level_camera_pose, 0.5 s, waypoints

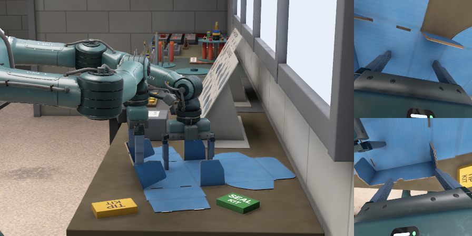R -104 420 1406, -1 100 5, 21 5 -98, 110. L 30 490 1512, 0 100 0, 98 0 19, 110. Base. Camera 1305, 0 23 97, 100 0 0
R474605602499600505521505402110 L508623628500600500598500519110 B500500500

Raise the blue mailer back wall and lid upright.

R480610602498600504530505405110 L507628628501600501598499518110
